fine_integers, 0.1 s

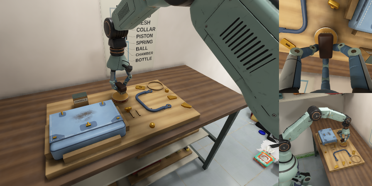R 581 86 108, -1 0 -100, 31 95 0, 32, tips 0 -25 146, 22 14 146, -18 11 145. Base. Camera 12 278 462, 73 -40 -56, -45 -89 4
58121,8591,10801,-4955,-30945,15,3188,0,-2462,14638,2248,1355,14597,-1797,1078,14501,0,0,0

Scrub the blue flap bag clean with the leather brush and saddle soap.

58093,8565,10792,-4974,-30944,0,1746,0,-1112,14097,848,-145,13797,-797,478,14101,3,-3,0
